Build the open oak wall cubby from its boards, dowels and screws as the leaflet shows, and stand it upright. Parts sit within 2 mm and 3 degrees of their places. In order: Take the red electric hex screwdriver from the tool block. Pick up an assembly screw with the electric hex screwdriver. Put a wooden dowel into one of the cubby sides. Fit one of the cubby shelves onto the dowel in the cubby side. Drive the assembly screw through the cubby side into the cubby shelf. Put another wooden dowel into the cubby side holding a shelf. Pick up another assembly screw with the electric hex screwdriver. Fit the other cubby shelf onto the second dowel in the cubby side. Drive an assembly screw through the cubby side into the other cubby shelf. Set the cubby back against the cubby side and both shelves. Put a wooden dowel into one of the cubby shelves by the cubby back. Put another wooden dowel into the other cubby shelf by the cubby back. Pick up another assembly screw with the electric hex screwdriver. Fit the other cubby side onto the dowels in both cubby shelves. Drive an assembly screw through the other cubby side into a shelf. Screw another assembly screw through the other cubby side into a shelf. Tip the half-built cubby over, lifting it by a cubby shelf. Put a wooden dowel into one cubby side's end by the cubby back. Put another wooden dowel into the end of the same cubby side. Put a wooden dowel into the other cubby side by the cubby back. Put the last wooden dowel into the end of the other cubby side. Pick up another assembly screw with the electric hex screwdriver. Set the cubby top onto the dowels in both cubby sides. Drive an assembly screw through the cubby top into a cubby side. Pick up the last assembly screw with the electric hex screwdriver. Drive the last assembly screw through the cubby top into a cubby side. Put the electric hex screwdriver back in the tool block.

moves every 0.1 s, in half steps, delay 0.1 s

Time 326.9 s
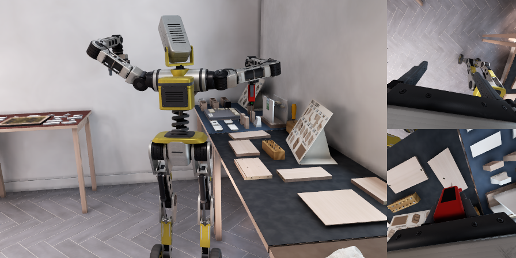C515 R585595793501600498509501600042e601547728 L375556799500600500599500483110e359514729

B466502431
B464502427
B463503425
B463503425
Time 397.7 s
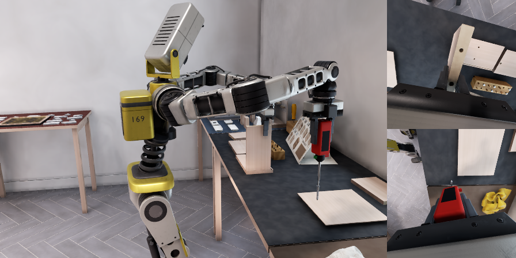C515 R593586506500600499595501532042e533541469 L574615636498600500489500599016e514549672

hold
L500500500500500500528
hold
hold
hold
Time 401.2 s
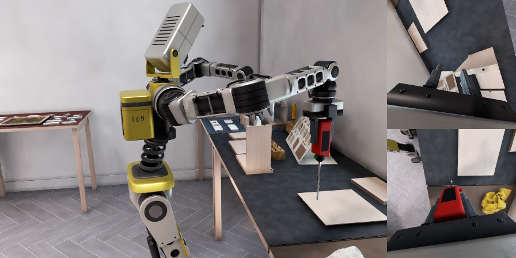C515 R593586506500600499595501532042e533541469 L575592627546588485427547549044e498540685

L497494482476472488500
L497494482476474488500
L496496480475474489500
L494496479475474489500
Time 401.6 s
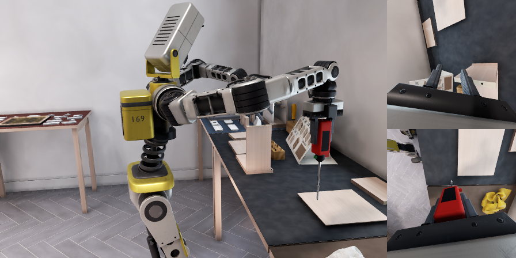C515 R593586506500600499595501532042e533541469 L575591623558580481424561524044e496542687

L494496479474476488500e493512508
L494496476472478489500e497510503
L494496476472478489500e500518503
L494498476469478490500
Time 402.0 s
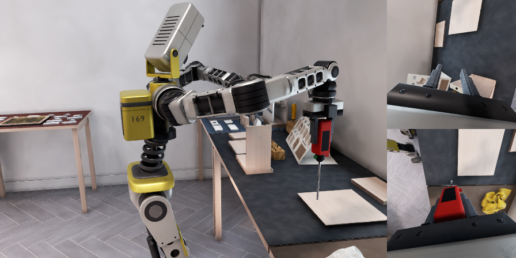C515 R593586506500600499595501532042e533541469 L574590618568570477428569497044e495544689

L492498475469478490500
L494498474469480490500
L492500472468482491500
L492500472468482491500
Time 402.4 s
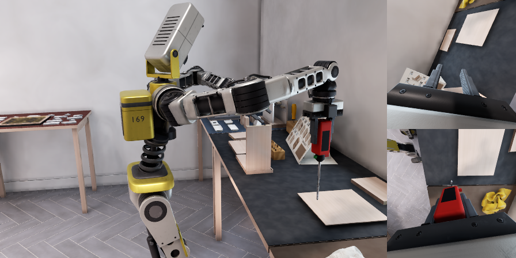C515 R593586506500600499595501532042e533541469 L572589612577558474436571470044e495551689

L491500471468482491500
L491500468468484491500
L491500468467486490500
L491502468465486491500
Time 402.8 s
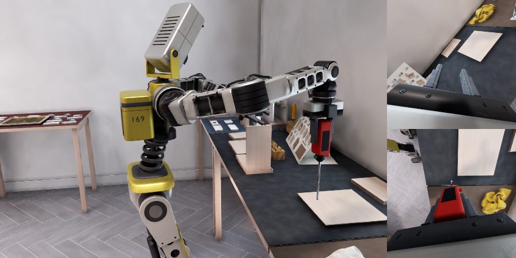C515 R593586506500600499595501532042e533541469 L570589606584546472446564445044e498561688

L489502467465486491500
L487500465465488491500e513550479
L489502464465490491500e511552478
L487502463465492491500e509556474
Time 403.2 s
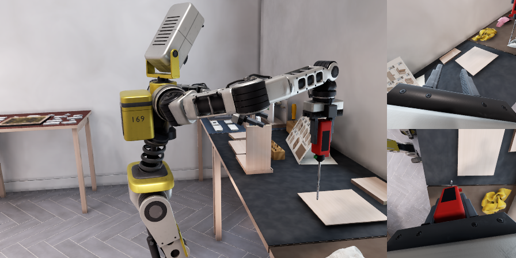C515 R593586506500600499595501532042e533541469 L568590598590533471457550425044e501573684

L487502460465492491500e509562468
L487502460464492490500e507562464
L486502459464494490500e503564460
L485502456464496493500e500562457
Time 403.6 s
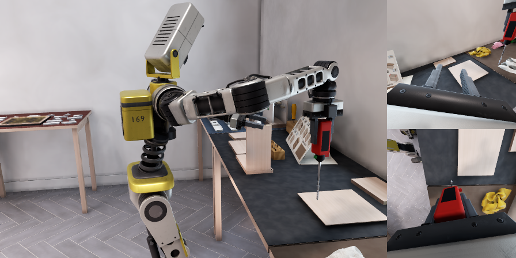C515 R593586506500600499595501532042e533541469 L565590589593518469465530411044e503586677

L485500456464496493500e499558455
L487498457468496491500
L489498464477500493500
L492496475483500496500
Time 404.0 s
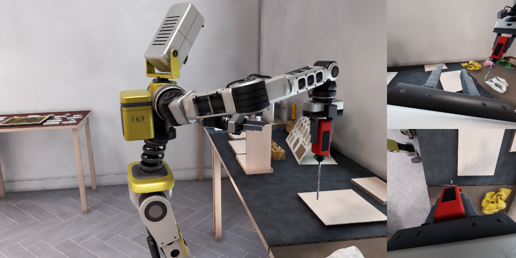C515 R593586506500600499595501532042e533541469 L562590580595504470469507405044e503599667

L496498489
L500500497
L500500500
hold
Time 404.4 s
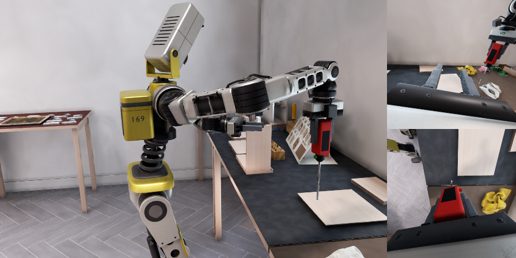C515 R593586506500600499595501532042e533541469 L561590576595500469469500405044e502602664

B501500501
B509500511
B523501528
R506500505 L505502504 B536501543
B539501547
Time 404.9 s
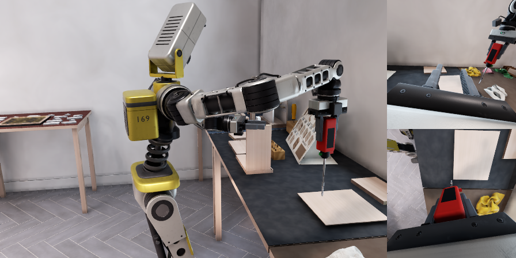C515 R602585515500600499593500537042e541541473 L566590584597500475475500403044e503602667

B532501538
B517501521
R493494496 B502500512
R494494495 B493500520
